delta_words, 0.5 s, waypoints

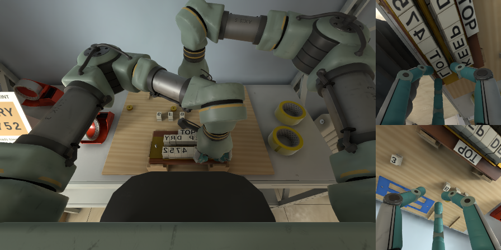R 17 384 405, 0 100 0, -100 0 -1, 30, tips 0 -38 147, 13 8 147, -14 8 147. L 70 431 198, 5 100 6, -2 -6 100, 33, tips 0 36 146, 17 -10 146, -16 -10 146. Base. Head 0 54. Camera 1424, 0 81 58, 100 0 0

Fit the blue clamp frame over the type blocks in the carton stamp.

R right 0 close 1t500500500i501500500m500500500 L left 1 up 15 close 3t500500500i498501500m501500500 B500500500
